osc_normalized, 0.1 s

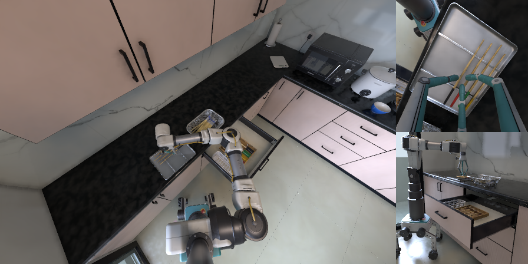R 506 138 244, 0 0 -100, 79 61 0, 20, tips 0 -16 199, 14 8 199, -14 8 199. Base. Camera 125 -11 1162, 49 -6 -87, -12 -99 0

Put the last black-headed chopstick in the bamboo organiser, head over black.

[0.000, 0.001, -0.037, 0.000, 0.000, 0.000, 0.78, 0.000, 0.000, 0.000, 0.000, 0.000, 0.000, 0.000, 0.000, 0.000, 0.000, 0.000, 0.000]
